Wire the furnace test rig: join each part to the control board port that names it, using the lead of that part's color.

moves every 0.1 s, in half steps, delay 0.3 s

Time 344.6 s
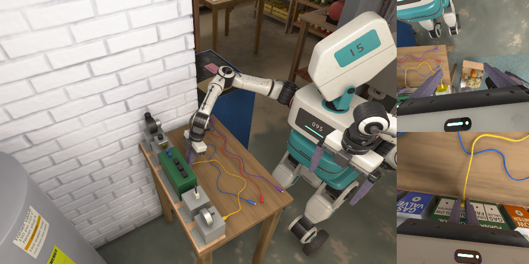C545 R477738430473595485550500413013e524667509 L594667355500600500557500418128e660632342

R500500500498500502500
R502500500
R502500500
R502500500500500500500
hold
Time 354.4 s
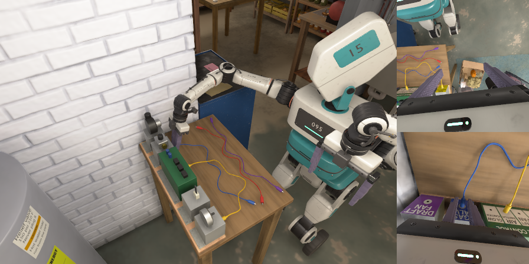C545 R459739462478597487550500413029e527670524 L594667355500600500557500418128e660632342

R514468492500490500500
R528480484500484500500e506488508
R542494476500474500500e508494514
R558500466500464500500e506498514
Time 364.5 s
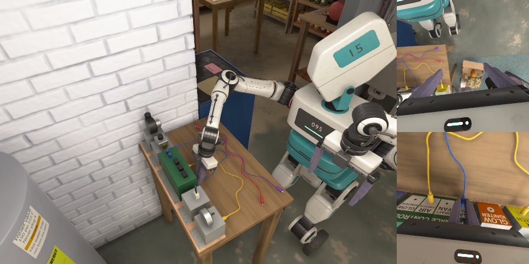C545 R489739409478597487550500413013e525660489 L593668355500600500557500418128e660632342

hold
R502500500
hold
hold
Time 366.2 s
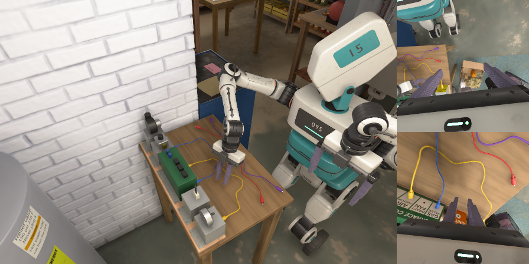C545 R519731404484596479580500440029e527653492 L594668355500600500557500418128e660632342

R612520463500456500500
R596530470500462500500
R568532480500472498500
R540526488500484498500
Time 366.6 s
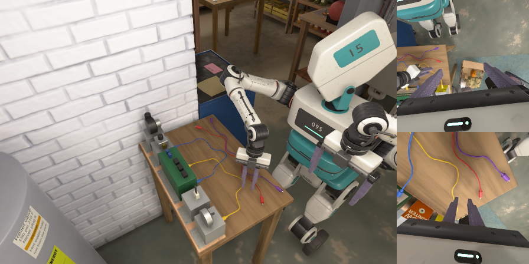C545 R546732395493597475596500472029e529651484 L594667355500600500557500418128e660632342

R518514494498492498500
hold
hold
hold
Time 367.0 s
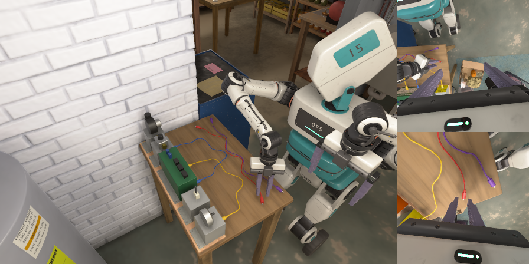C545 R559738391497597475600500490029e530654475 L594667355500600500557500418128e660632342

R500516500500498500500e502500496
R500530500500494500500
R500534502500492500500
R500532502500494500500
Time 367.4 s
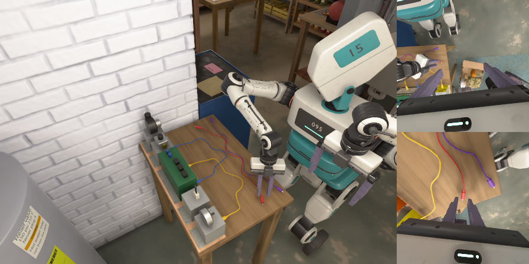C545 R559738391498597474600500491029e530655475 L594667355500600500557500418128e660632342

R500528502
R500522500
R500516500
R500510500
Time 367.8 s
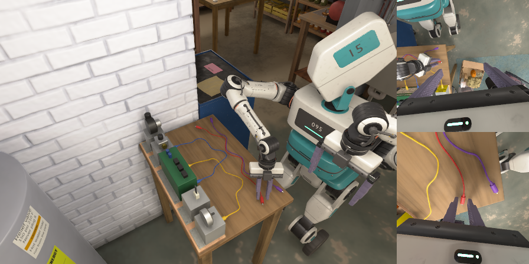C545 R559746392499597474600500496029e529657474 L594667355500600500557500418128e660632342

hold
hold
R500500500500500500471
hold
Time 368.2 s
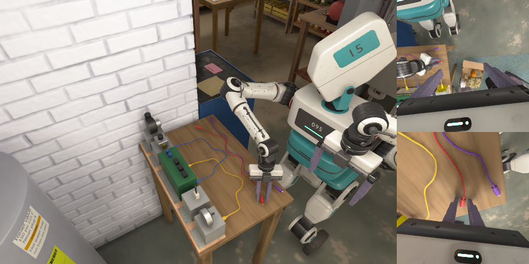C545 R559749392499597474600500496029e529659473 L594667355500600500557500418128e660632342

hold
hold
hold
hold
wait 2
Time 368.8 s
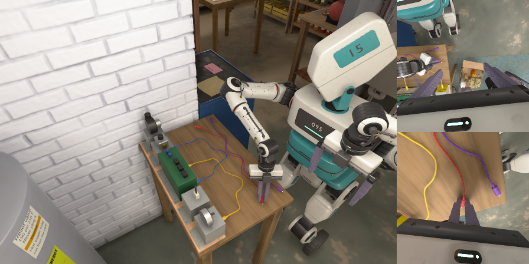C545 R559749392499597474600500496013e529659473 L594667355500600500557500418128e660632342

R500486500
R498470500
R488454500500508500500
R472442500500518500500e508470516
R450440502500530500500e508466522
R430444504502542500500
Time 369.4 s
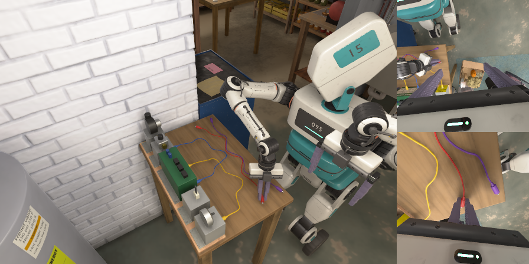C545 R559747392499597474600500496013e529658474 L594667355500600500557500418128e660632342

R414462504502552500500
R406482506500556500500
R402494506500556502500
R402498504500556502500e504494498
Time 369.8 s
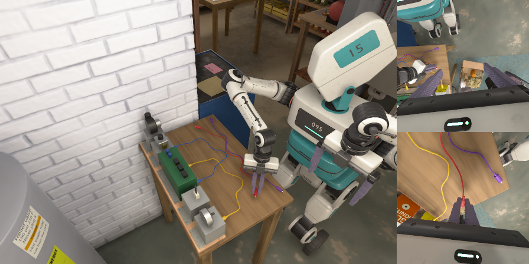C545 R551735392495597474598500479013e530652479 L594667355500600500557500418128e660632342

R404502502500556502500
R404508500500552502500
R414522496500542500500
R426532492500530502500
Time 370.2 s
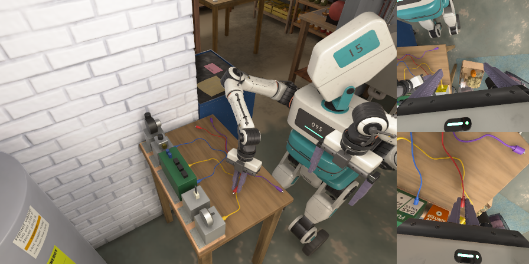C545 R530731393485597479580499441013e530651480 L594667355500600500557500418128e660632342

R448532490500516502500
R470524490498506502500
R486514494
hold
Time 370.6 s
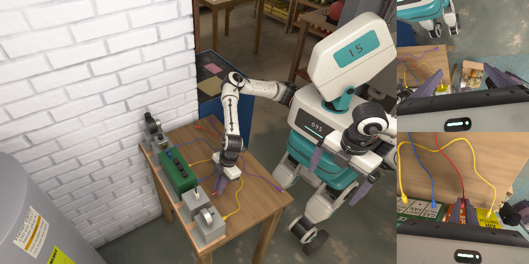C545 R510734393479597486554500416013e530655475 L594667355500600500557500418128e660632342

R500500500500500500500
hold
hold
R500500496
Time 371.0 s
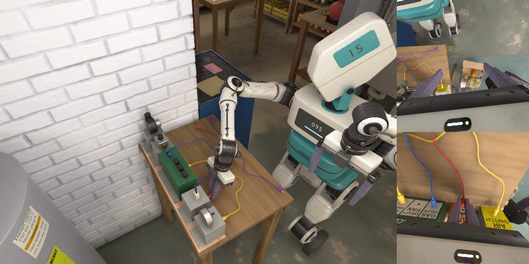C545 R504739391478597487550500413013e529658473 L594667355500600500557500418128e660632342

R498500492
R496500490e506496486
R492500492
R488498494
R484498492500500502500
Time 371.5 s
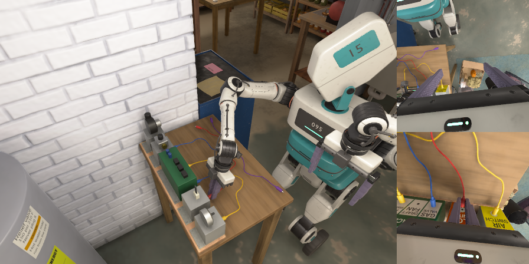C545 R504739391478597487550500413013e529659472 L594667355500600500557500418128e660632342

R482496490498500504500
R476496488
R472496486496502506500
R474494486
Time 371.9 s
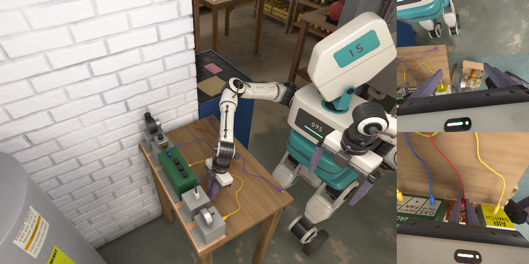C545 R503739389478597487550500413013e530659470 L594667355500600500557500418128e660632342

R476494488
hold
hold
R490498496496500504500
